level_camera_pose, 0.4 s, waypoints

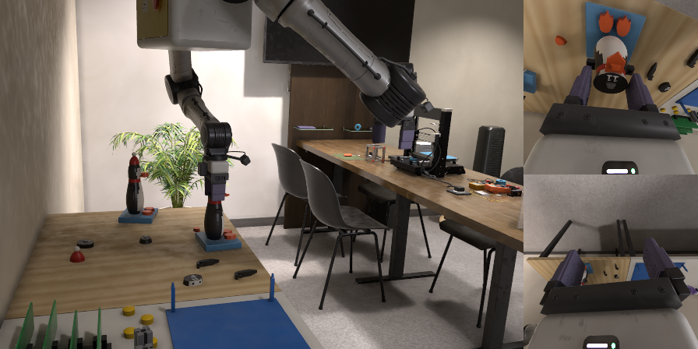R 358 187 1311, 0 100 0, 45 0 -89, 94. L -124 368 1380, -1 100 0, 38 0 -93, 56. Base. Camera 1323, 1 22 98, 100 -4 0
R590547578500600500545500411094 L469592595499600500538500407056 B500500500

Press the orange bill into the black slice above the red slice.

L465583602500600499562500422056
